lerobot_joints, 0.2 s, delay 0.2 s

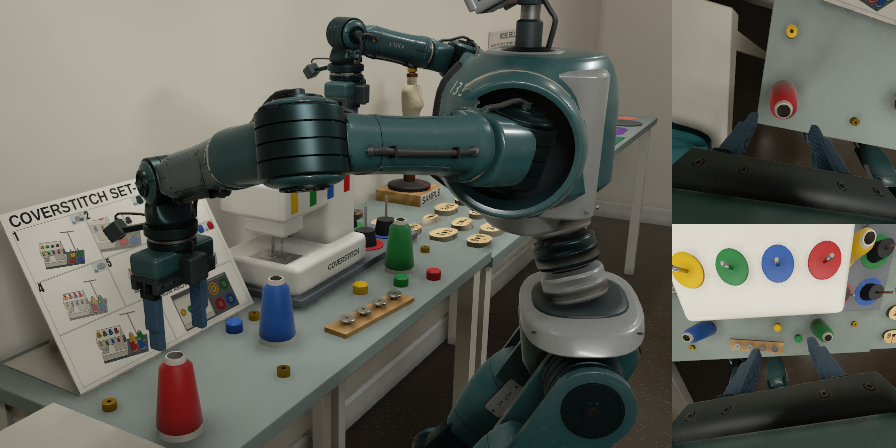R joints 106 75 -88 121 -78 102 -123, 361 -322 302, 1 0 -100, -18 -98 0, 63. L joints 105 52 -118 99 -83 72 -157, 470 279 156, -1 -1 -100, -34 -94 1, 70. Torso joints 376. Base. Camera 69 1170 599, 19 -94 -30, -98 -20 0
{"right_j1.pos": 106.3, "right_j2.pos": 74.9, "right_j3.pos": -88.3, "right_j4.pos": 120.7, "right_j5.pos": -77.8, "right_j6.pos": 102.3, "right_j7.pos": -122.7, "right_grip.pos": 57, "left_j1.pos": 104.6, "left_j2.pos": 52.1, "left_j3.pos": -118.5, "left_j4.pos": 98.7, "left_j5.pos": -82.6, "left_j6.pos": 72.1, "left_j7.pos": -157.1, "left_grip.pos": 64, "t1.pos": 376.3, "forward.pos": 0.0, "left.pos": 0.0, "turn_left.pos": 0.0}

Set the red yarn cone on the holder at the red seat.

{"right_j1.pos": 106.3, "right_j2.pos": 74.9, "right_j3.pos": -88.3, "right_j4.pos": 120.6, "right_j5.pos": -77.7, "right_j6.pos": 102.3, "right_j7.pos": -122.7, "right_grip.pos": 57, "left_j1.pos": 99.6, "left_j2.pos": 49.8, "left_j3.pos": -118.9, "left_j4.pos": 94.7, "left_j5.pos": -84.4, "left_j6.pos": 68.1, "left_j7.pos": -158.0, "left_grip.pos": 59, "t1.pos": 376.3, "forward.pos": 0.1, "left.pos": 0.2, "turn_left.pos": 0.0}
